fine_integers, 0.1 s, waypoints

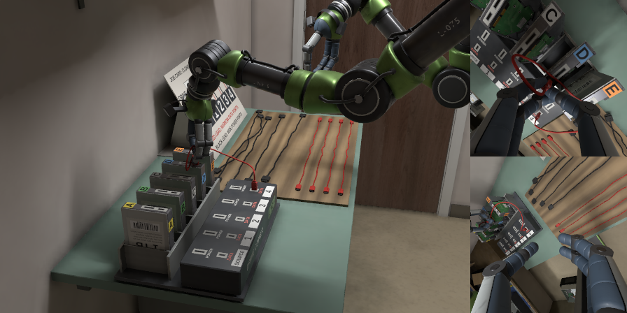R 467 -224 323, 27 27 -92, -52 -76 -38, 31, tips 0 -25 145, 12 23 147, -12 24 146. L 696 63 178, -2 21 -98, 67 -72 -18, 0, tips 0 3 141, 12 -10 147, -12 4 141. Base. Camera 315 1092 690, 25 -87 -43, -96 -26 -2
46668,-22419,32308,-26517,8404,-2497,3130,0,-2476,14531,1152,2336,14655,-1151,2393,14643,69571,6260,17775,-27347,-10501,-799,0,0,281,14111,1151,-1040,14662,-1152,392,14067,0,0,0

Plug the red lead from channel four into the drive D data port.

46707,-22389,32321,-26492,8385,-2450,3176,0,-2463,14565,1152,2440,14678,-1151,2429,14651,69330,6393,17008,-27349,-10510,-746,0,0,-2648,11973,1152,2422,12632,-1152,1972,13034,0,50,2
